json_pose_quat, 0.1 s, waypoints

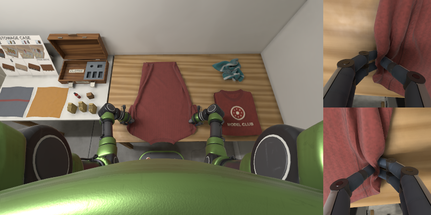R 373 -239 19, 1 -3 -100, 0 -100 3, 0, tips 0 -11 145, 12 6 147, -12 6 147. L 376 237 28, 0 1 -100, 0 -100 -1, 0, tips 0 13 145, 12 -5 147, -12 -4 147. Base. Head 0 68. Camera 89 0 1021, 37 0 -93, 0 -100 0
{"right": {"position": [0.373, -0.239, 0.019], "rotation": [0.013, 1.000, 0.001, 0.003], "gripper": 0.000, "thumb": [0.000, -0.011, 0.145], "index": [0.012, 0.006, 0.147], "middle": [-0.012, 0.006, 0.147]}, "left": {"position": [0.376, 0.237, 0.028], "rotation": [0.007, -1.000, 0.001, -0.001], "gripper": 0.000, "thumb": [0.000, 0.013, 0.145], "index": [0.012, -0.005, 0.147], "middle": [-0.012, -0.004, 0.147]}, "base": [0.000, 0.000, 0.000], "head": [-0.002, 1.187]}

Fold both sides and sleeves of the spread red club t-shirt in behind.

{"right": {"position": [0.373, -0.240, 0.018], "rotation": [0.009, 1.000, 0.001, -0.001], "thumb": [0.000, 0.016, 0.129], "index": [0.012, -0.018, 0.134], "middle": [-0.012, -0.017, 0.134]}, "left": {"position": [0.376, 0.221, 0.042], "rotation": [0.011, -1.000, 0.001, -0.002], "thumb": [0.000, -0.016, 0.129], "index": [0.012, 0.020, 0.133], "middle": [-0.012, 0.018, 0.134]}, "base": [0.001, 0.000, 0.000], "head": [-0.002, 1.184]}
